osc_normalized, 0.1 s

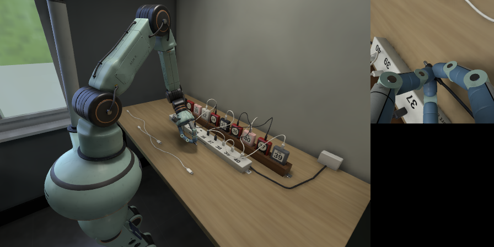R 369 -61 72, 0 -70 -71, 1 71 -70, 1, tips 0 -4 144, 10 3 145, -11 3 145. Base. Camera -100 -619 556, 53 71 -48, 81 -58 3

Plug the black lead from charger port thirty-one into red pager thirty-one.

[0.005, 0.073, 0.052, 0.059, -0.056, -0.064, 0.99, 0.000, 0.000, 0.000, 0.000, 0.000, 0.000, -0.006, 0.006, 0.006, 0.000, 0.000, 0.000]
